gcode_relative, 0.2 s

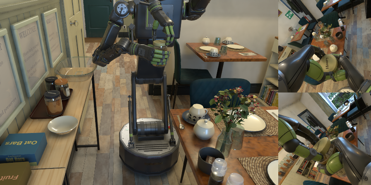R 424 -14 1077, -11 99 -12, 99 11 -1, 35, tips 17 14 123, 20 67 123, 5 62 123, -12 68 121, -27 83 109. L 419 -44 1129, 2 -1 -100, -79 -61 -1, 56, tips 23 -12 125, 21 -85 125, 4 -80 125, -10 -43 56, -22 -42 50. Camera 1405 -245 1365, -89 9 -45, 9 100 2

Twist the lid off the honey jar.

T1 G91 G1 X1.7 Y0.5 Z0.0 A0.1 B0.3 C-3.4 S20.3
T1 M100 (thumb) 1.2 -0.2 -0.8
T1 M100 (index) 0.1 1.2 1.2
T1 M100 (little) -0.1 -1.0 -0.2
T2 G91 G1 X-0.7 Y-0.8 Z-0.3 A0.1 B-0.1 C8.1 S41.4
